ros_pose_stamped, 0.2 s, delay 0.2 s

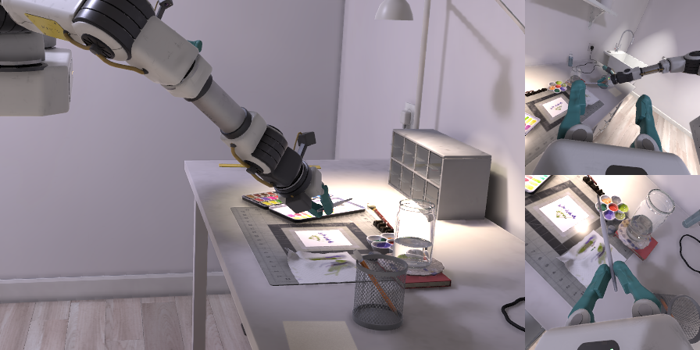R 590 -247 140, 67 37 -64, 71 -57 42, 4. L 377 86 398, 53 -85 -7, -84 -53 9, 72. Camera 188 -1420 505, 23 94 -24, 97 -23 4
right_pose: {position: {x: 0.5900, y: -0.2468, z: 0.1404}, orientation: {x: 0.778, y: 0.464, z: 0.424, w: 0.015}}
right_gripper: {position: 0.0040}
left_pose: {position: {x: 0.3771, y: 0.0859, z: 0.3976}, orientation: {x: 0.655, y: -0.326, z: 0.580, w: 0.358}}
left_gripper: {position: 0.0720}

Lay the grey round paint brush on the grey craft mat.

right_pose: {position: {x: 0.5606, y: -0.2455, z: 0.0520}, orientation: {x: 0.862, y: 0.310, z: 0.379, w: -0.133}}
right_gripper: {position: 0.0000}
left_pose: {position: {x: 0.3772, y: 0.0861, z: 0.3975}, orientation: {x: 0.655, y: -0.326, z: 0.580, w: 0.358}}
